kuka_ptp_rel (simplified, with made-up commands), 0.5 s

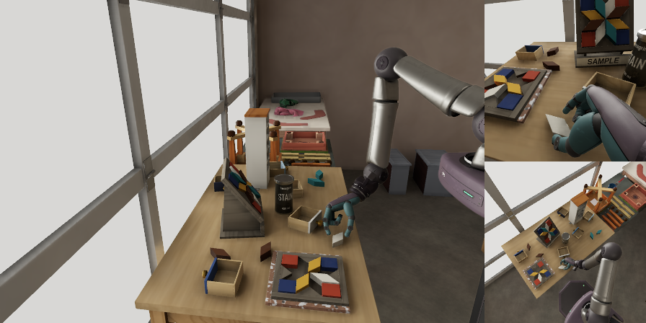R joints 58 70 9 114 -78 -45 48, 407 -109 31, 13 63 -76, 98 -20 0, 26, tips 15 18 124, 15 74 125, 7 43 74, -10 41 66, -21 39 59. Torso joints 807. Base. Camera 636 830 628, 6 -93 -35, -100 -5 -4

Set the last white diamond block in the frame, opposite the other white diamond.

PTP_REL {A1 -0.22, A2 0.54, A3 0.13, A4 -0.13, A5 0.66, A6 0.03, A7 -0.65}
GRIP(14.5)
SET_thumb({thumb_x 0.2, thumb_y 6.4, thumb_z 0.0})
SET_index({index_x 0.1, index_y -7.7, index_z 0.0})
